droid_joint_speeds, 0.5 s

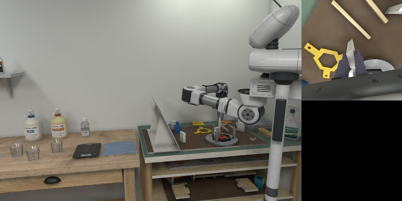R joints 7 98 89 104 -97 -89 -24, 493 -427 932, 1 0 -100, -100 -5 -1, 14. Torso joints 629. Base. Camera 89 1214 1416, 50 -84 -21, -86 -51 -3

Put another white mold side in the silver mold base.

[-0.45, 0.18, -0.36, 0.73, -0.33, -0.05, -0.78, 0.90, 0.001, 0.000, 0.000, 0.000]
